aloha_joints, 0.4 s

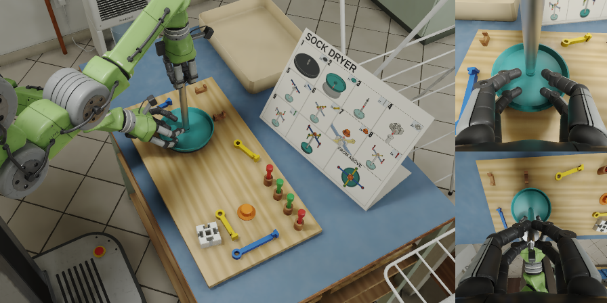R joints -27 3 78 27 127 138 -114, 507 25 239, 0 0 -100, -3 -100 0, 0, tips 19 -6 146, 18 7 146, -18 9 146, -18 -9 146. L joints -42 -25 22 92 124 62 -51, 468 24 65, 78 -1 -63, -1 -100 0, 31, tips 19 24 147, 18 -24 147, -18 -24 147, -18 24 147. Torso joints 844. Base. Camera 190 -810 1108, 29 53 -80, 88 -47 0
[-0.727, -0.437, 0.377, 1.605, 2.157, 1.085, -0.896, 0.25, 0.019, 0.024, 0.147, 0.018, -0.024, 0.147, -0.018, -0.024, 0.147, -0.018, 0.024, 0.147, -0.480, 0.050, 1.365, 0.466, 2.225, 2.408, -1.981, 0.00, 0.019, -0.006, 0.146, 0.018, 0.007, 0.146, -0.018, 0.009, 0.146, -0.018, -0.009, 0.146, 0.844, 0.000, 0.000, 0.000]

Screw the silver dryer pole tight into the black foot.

[-0.718, -0.431, 0.367, 1.590, 2.166, 1.069, -0.888, 0.25, 0.019, 0.023, 0.147, 0.018, -0.023, 0.146, -0.018, -0.026, 0.148, -0.018, 0.029, 0.148, -0.478, 0.093, 1.200, 0.659, 2.113, 2.558, -1.110, 0.00, 0.019, 0.003, 0.141, 0.018, -0.007, 0.139, -0.018, -0.006, 0.138, -0.018, 0.007, 0.139, 0.844, 0.000, 0.000, 0.000]
